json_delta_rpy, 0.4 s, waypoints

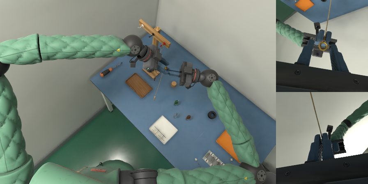R 578 -395 518, 23 97 5, -97 23 1, 4. L 579 -388 546, -16 -73 -66, 98 -22 0, 36. Camera 136 -217 1338, 38 -4 -92, -7 -100 1

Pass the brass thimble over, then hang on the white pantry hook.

{"right": {"position": {"x": 0.3, "y": -0.6, "z": -0.5}, "rotation": {"roll": -0.1, "pitch": 0.0, "yaw": -0.1}, "grip": 0.00}, "left": {"position": {"x": 0.3, "y": -0.2, "z": 0.0}, "rotation": {"roll": -0.3, "pitch": 0.5, "yaw": 0.1}, "grip": 0.00}}
